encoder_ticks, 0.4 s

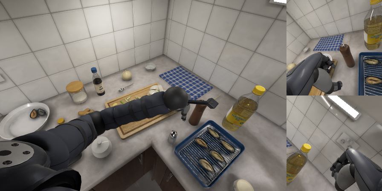R joints 78 70 -73 121 34 -70 69, 586 -328 316, 40 -8 -92, 89 -20 40, 0, tips 21 44 80, 17 48 125, 6 44 74, -10 40 66, -22 39 60. L joints 43 19 -52 113 17 -96 68, 525 20 170, 5 -20 -98, -99 -11 -2, 28, tips 15 -17 125, 15 -76 126, 6 -43 74, -10 -40 66, -22 -39 59. Torso joints 847. Base. Head 25 46. Camera 123 34 649, 63 29 -72, 42 -91 0
2932,2846,1221,3421,2436,1256,2838,0,21,44,80,17,48,125,6,44,74,-10,40,66,-22,39,60,2539,2259,1455,3336,2246,959,2826,28,15,-17,125,15,-76,126,6,-43,74,-10,-40,66,-22,-39,59,847,0,0,2048,2333,2571

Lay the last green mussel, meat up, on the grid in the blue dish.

2931,2846,1221,3421,2434,1256,2839,0,21,44,80,17,48,125,6,44,75,-9,40,66,-22,39,60,2514,2360,1575,3359,2272,938,2870,28,15,-17,125,15,-76,125,6,-43,74,-10,-40,65,-21,-39,59,848,0,0,2048,2332,2571
